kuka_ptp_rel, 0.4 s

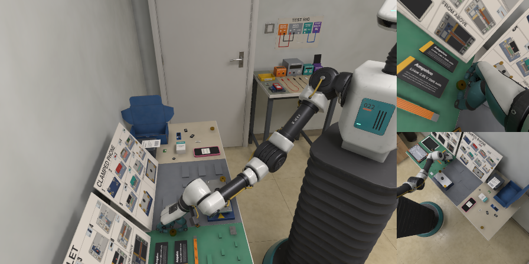R joints 38 11 45 -15 -54 41, 614 -403 8, 0 0 -100, 77 -64 0, 23, tips 17 20 106, 16 73 108, 7 43 74, -10 40 66, -21 39 60. Torso joints 440. Base. Camera 926 110 839, -57 -62 -54, -72 70 -4

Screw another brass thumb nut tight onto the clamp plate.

PTP_REL {A1 0.34, A2 -0.07, A3 -1.48, A4 -0.33, A5 1.11, A6 0.39}
GRIP(22.9)
